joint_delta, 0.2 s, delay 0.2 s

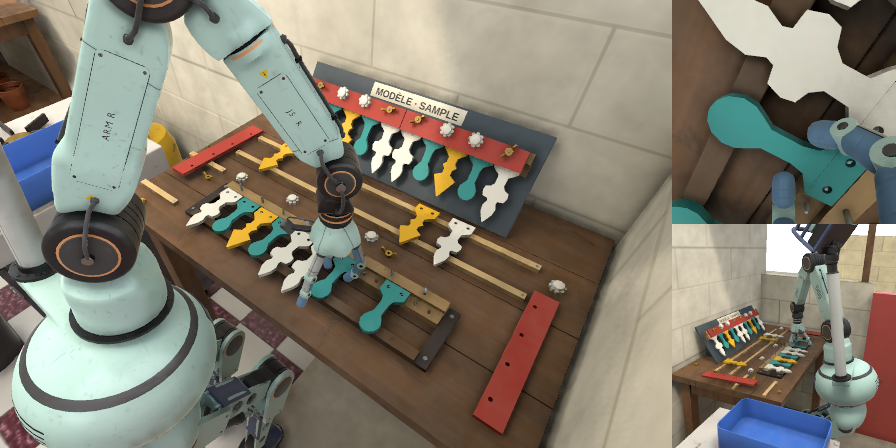R joints 40 15 129 8 31 -46, 234 -235 37, -8 1 -100, 100 -2 -8, 85, tips 0 -95 140, 24 14 146, -25 14 147. Torso joints 184. Base. Camera -143 -540 676, 55 43 -71, 60 -80 -2

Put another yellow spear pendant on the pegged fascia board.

R493463441481595530499i500500500m500500499 B500500500
